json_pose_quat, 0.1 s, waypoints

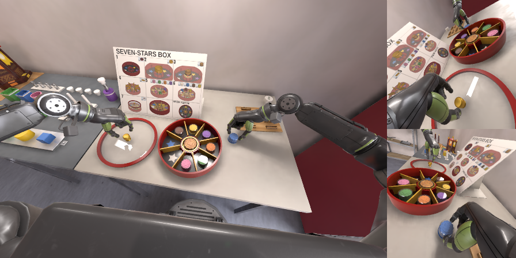R 433 -138 38, -29 18 -94, 51 86 1, 21, tips 15 22 125, 15 73 125, 6 44 69, -10 40 61, -21 40 56. L 376 336 63, 0 -2 -100, -63 77 -1, 26, tips 15 -18 125, 15 -75 126, 6 -43 74, -10 -40 66, -21 -39 59. Base. Camera 95 9 506, 60 7 -80, 11 -99 0
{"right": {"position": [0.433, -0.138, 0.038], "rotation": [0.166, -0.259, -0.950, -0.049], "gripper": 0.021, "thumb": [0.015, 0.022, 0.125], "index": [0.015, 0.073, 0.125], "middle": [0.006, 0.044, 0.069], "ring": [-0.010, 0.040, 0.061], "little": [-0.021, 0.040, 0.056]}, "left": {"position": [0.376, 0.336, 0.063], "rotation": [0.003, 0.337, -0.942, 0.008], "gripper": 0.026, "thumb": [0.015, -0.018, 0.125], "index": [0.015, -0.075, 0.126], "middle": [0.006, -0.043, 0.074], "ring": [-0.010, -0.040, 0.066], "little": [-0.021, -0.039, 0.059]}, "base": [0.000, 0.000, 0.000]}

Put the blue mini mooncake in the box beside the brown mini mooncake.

{"right": {"position": [0.431, -0.127, 0.068], "rotation": [0.163, -0.260, -0.950, -0.048], "gripper": 0.007, "thumb": [0.015, 0.028, 0.124], "index": [0.016, 0.067, 0.124]}, "left": {"position": [0.375, 0.335, 0.063], "index": [0.015, -0.074, 0.126], "middle": [0.006, -0.043, 0.073], "ring": [-0.010, -0.041, 0.065], "little": [-0.021, -0.040, 0.059]}, "base": [-0.001, 0.000, 0.000]}
